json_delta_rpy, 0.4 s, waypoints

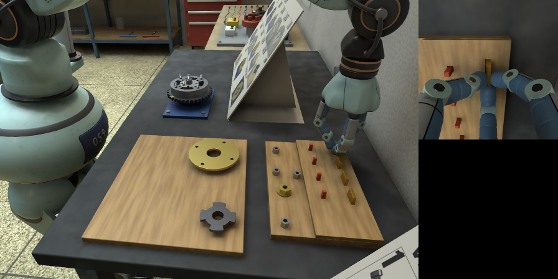R 633 -114 904, -1 0 -100, 86 -51 -1, 3, tips 0 -9 146, 9 6 147, -8 4 146. Base. Camera 443 -610 1246, -11 82 -57, 99 11 -3

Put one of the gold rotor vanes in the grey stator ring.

{"arm": {"position": {"x": -29.1, "y": -7.1, "z": 40.0}, "rotation": {"roll": 0.0, "pitch": -0.1, "yaw": 1.5}, "grip": 0.00, "thumb": {"thumb_x": 0.0, "thumb_y": 3.4, "thumb_z": -1.5}, "index": {"index_x": -3.7, "index_y": -2.8, "index_z": -2.2}, "middle": {"middle_x": 3.0, "middle_y": -1.5, "middle_z": -1.7}}, "base": {"forward": 0.1, "left": 0.0, "turn_left": 0.0}}
